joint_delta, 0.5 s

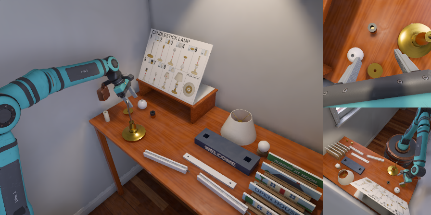R joints -14 14 94 -25 68 -97, 807 90 115, 19 -36 -91, -87 -49 1, 79. Base. Camera 177 -690 816, 58 53 -61, 62 -78 -8

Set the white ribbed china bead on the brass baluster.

R501565440501435379500 B500500500
